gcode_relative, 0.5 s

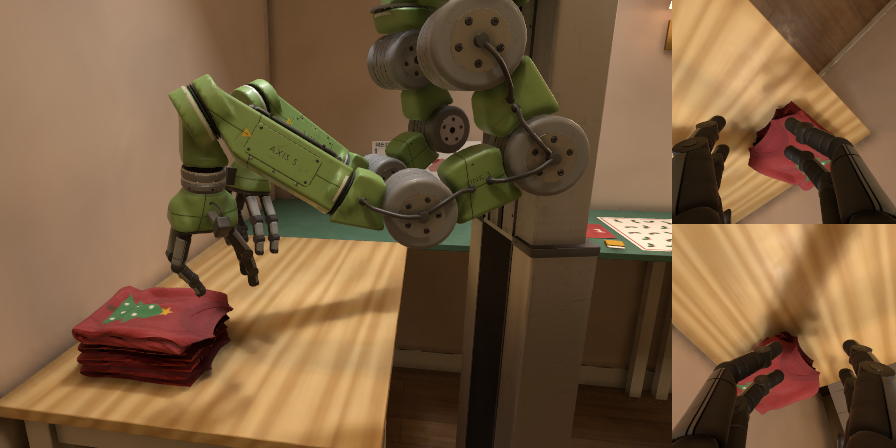R 412 -71 191, 15 10 -98, -72 69 -4, 66, tips 19 -8 147, 18 74 147, -18 74 147, -18 -8 147. L 444 139 191, 11 -14 -98, 90 44 4, 65, tips 19 8 147, 18 -73 147, -18 -74 147, -18 8 147. Base. Camera 293 826 467, -7 -96 -27, -100 7 -1

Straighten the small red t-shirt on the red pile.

T1 G91 G1 X15.6 Y-6.8 Z-14.8 A7.3 B7.1 C-14.8 S65.8
T2 G91 G1 X17.2 Y2.3 Z-15.3 A-5.0 B9.2 C14.3 S65.3
